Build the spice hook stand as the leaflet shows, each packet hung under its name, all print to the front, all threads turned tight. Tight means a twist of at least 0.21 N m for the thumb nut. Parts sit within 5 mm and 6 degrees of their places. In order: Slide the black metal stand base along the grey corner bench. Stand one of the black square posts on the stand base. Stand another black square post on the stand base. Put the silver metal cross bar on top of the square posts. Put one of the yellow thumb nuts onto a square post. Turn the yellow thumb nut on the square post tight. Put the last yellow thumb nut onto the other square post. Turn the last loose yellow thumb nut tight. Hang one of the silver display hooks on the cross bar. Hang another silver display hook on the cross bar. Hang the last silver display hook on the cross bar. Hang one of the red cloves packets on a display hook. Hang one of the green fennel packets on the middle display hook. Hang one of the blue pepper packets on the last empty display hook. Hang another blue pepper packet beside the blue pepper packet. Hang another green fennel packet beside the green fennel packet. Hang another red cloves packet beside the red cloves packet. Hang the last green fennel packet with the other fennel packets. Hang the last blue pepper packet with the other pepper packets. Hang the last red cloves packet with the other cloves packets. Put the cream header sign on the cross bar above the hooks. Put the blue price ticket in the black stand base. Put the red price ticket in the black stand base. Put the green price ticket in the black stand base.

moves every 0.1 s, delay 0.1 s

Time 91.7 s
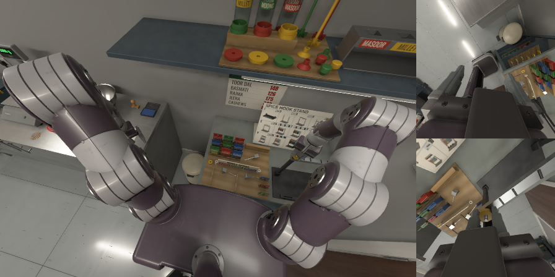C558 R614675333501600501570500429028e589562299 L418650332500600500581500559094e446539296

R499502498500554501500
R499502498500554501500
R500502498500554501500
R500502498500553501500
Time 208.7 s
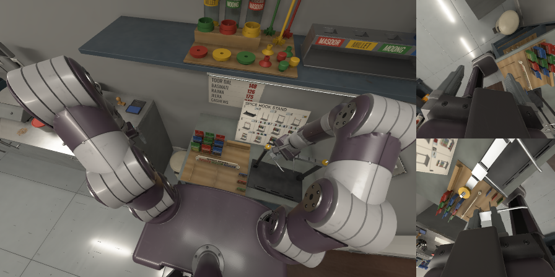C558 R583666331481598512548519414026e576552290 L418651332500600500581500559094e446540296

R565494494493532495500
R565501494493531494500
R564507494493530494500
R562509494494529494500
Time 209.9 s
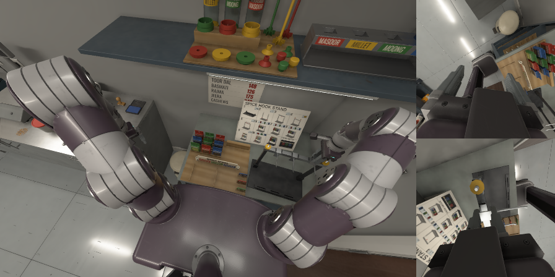C558 R634672328500600500468500405026e599565294 L418651332500600500581500559094e445540295

hold
hold
R500499499
hold
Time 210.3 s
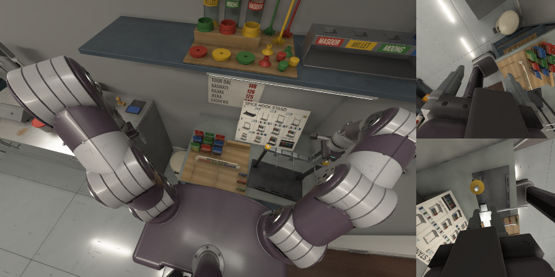C558 R634672328500600500468500405026e599565294 L418651332500600500581500559094e445540296

hold
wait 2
R500501501
R500502503
R500502503
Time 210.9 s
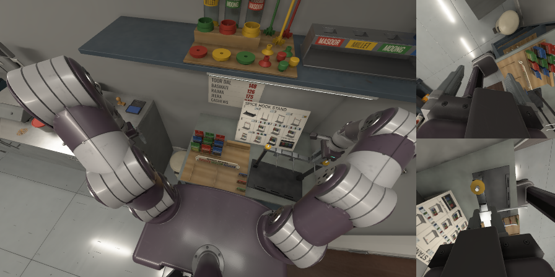C558 R635672329500600500468500405026e600566294 L418651332500600500581500559094e445540296

R500502503
R500503502
R500504500
R500504499
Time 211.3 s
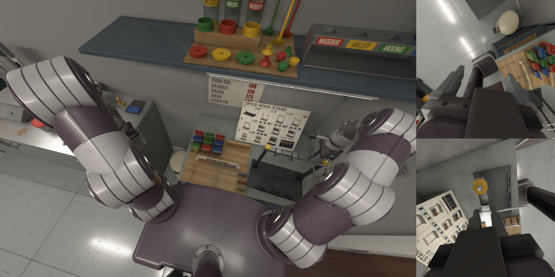C558 R635674330500600500468500405026e600567295 L418651332500600500581500559094e445540296

R500505499
R500505499
R499504498
R499504498
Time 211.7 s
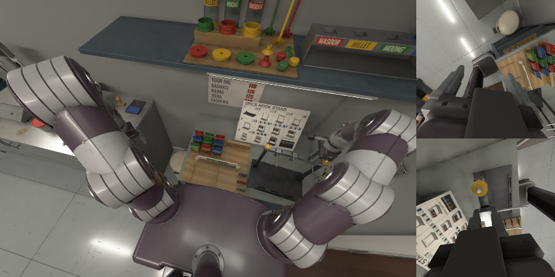C558 R635676330500600500468500405026e601569296 L418651332500600500581500559094e445540296

R499504498
R499504498
R499505498
R499505498
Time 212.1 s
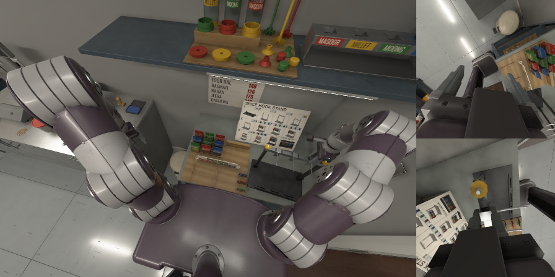C558 R635678330500600500468500405026e601570296 L418651332500600500581500559094e445540296

R499504498
hold
hold
R500500499500500500512
hold
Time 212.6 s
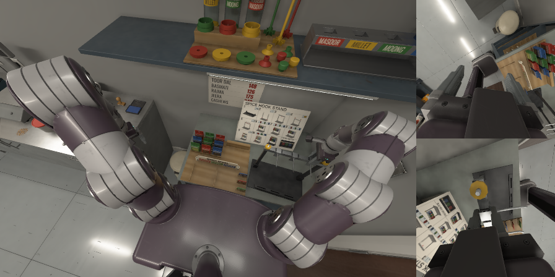C558 R635680330500600501468501405026e602571297 L418651332500600500581500559094e445540296

hold
hold
hold
hold
hold
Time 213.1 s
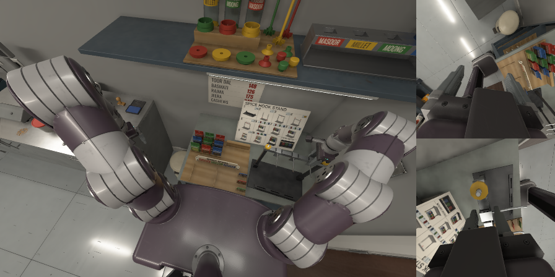C558 R635680330500600500468501405038e602571297 L418651332500600500581500559094e445540296

hold
R499495499
R499485499
R493476501500497499528
R479471505500492498500
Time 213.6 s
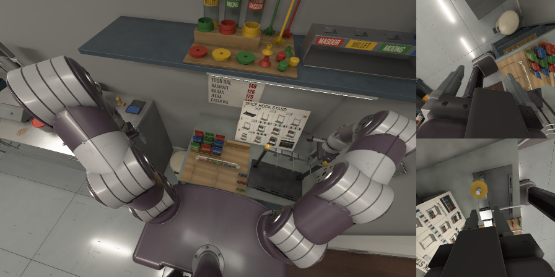C558 R635677330500600501468501405038e601569296 L418651332500600500581500559094e445540295

R463474509500487496500
R451483513500483495500
R445490516500479495500
R443493517501477495500
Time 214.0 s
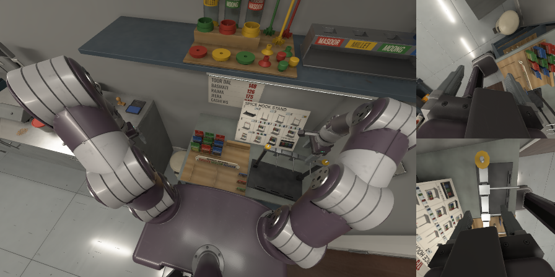C558 R620667334506600501485502401066e589559296 L418651332500600500581500559094e445540296

R443494517501477495500
R443495516501477495500
R442498516502477495500
R442501517503476495500
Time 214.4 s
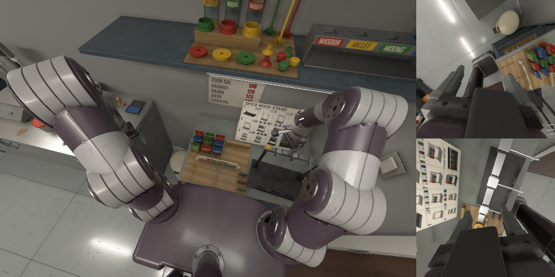C558 R596665342514599506520503402066e573554297 L418651332500600500581500559094e446540296

R443505518503476496500
R443510517503477496500
R443514518503478496500
R444518517503479496500
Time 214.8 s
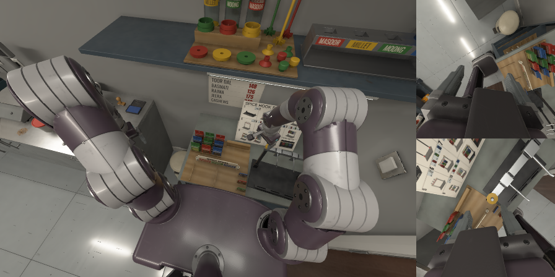C558 R571667350519597515553503415066e558555300 L418651332500600500581500559094e446540296

R446522516504479497500
R447525515504480497500
R448528515504482497500
R450531515505484498500
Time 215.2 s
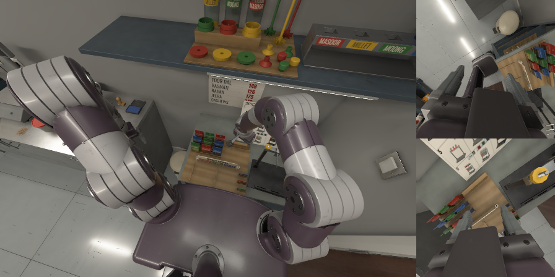C558 R547676358519595525576502435066e544564304 L418651332500600500581500559094e446540296

R451532515505484498500
R451532514504485498500
R451533514505486498500
R451533515505486498500
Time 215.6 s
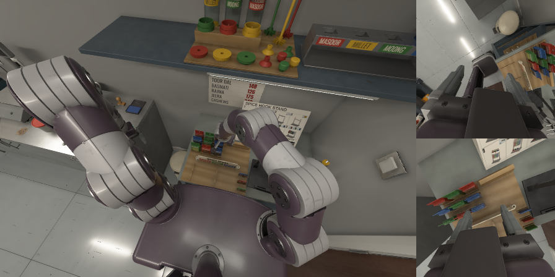C558 R526690365516592535589501455066e531580307 L418651332500600500581500559094e446540296

R452533514505487498500
R456533513505489498500
R466532509504492499500
R481527505502495500500
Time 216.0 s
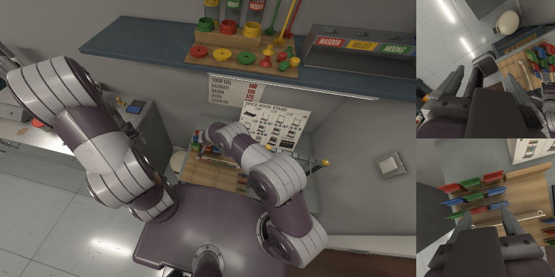C558 R505704371513589543596499472066e519599309 L419651332500600500581500559094e446540295

R493519501
R499510500501499501500
hold
hold
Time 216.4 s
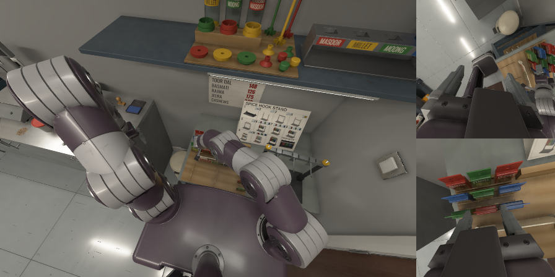C558 R500713373512589545597499476066e517608309 L419651332500600500581500559094e446540295

hold
hold
R500507499501500501500
R500515499
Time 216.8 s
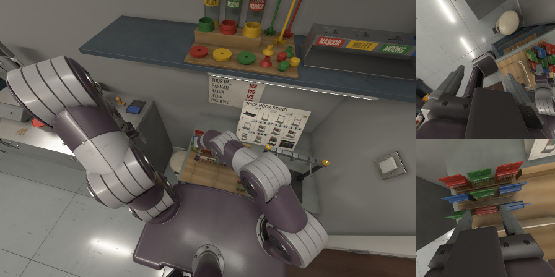C558 R500713373511588545597500476066e517609309 L419651332500600500581500559094e446540295

R501520500e498519502
R501522500501500500500e498521502 Le501502498
R501521499
R500518499
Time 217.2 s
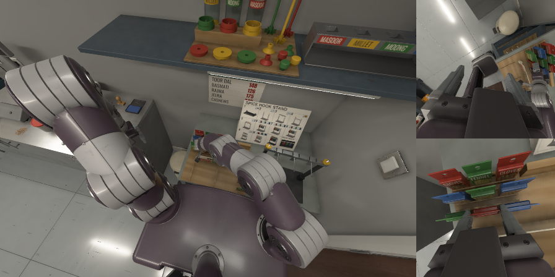C558 R500721373511588546597500476066e516615310 L419650332500600500581500559094e447540295

R500514498
R500508498500500501495
R501503499
R501501499500500500495
